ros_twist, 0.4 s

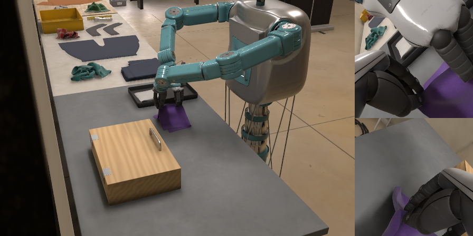R 448 9 935, 0 1 -100, 0 100 1, 0, tips 15 41 123, 20 56 125, 5 56 124. L 533 12 934, 0 -1 -100, 0 100 -1, 0, tips 16 -42 123, 21 -56 124, 4 -54 124. Base. Camera 1010 1498 1736, -31 -82 -48, -94 35 0

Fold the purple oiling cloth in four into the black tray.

right_twist: {linear: {x: -0.002, y: -0.015, z: 0.078}, angular: {x: -0.01, y: 0.01, z: 0.01}}
right_gripper: {position: 0.000}
right_thumb: {thumb_x: 0.000, thumb_y: 0.000, thumb_z: 0.000}
right_index: {index_x: 0.000, index_y: 0.000, index_z: 0.000}
right_middle: {middle_x: 0.000, middle_y: 0.000, middle_z: 0.000}
left_twist: {linear: {x: -0.002, y: -0.016, z: 0.078}, angular: {x: 0.00, y: 0.00, z: 0.00}}
left_gripper: {position: 0.000}
left_thumb: {thumb_x: 0.000, thumb_y: 0.000, thumb_z: 0.000}
left_index: {index_x: 0.000, index_y: 0.000, index_z: 0.000}
left_middle: {middle_x: 0.000, middle_y: 0.000, middle_z: 0.000}
cmd_vel: {linear: {x: 0.000, y: 0.000}, angular: {z: 0.000}}
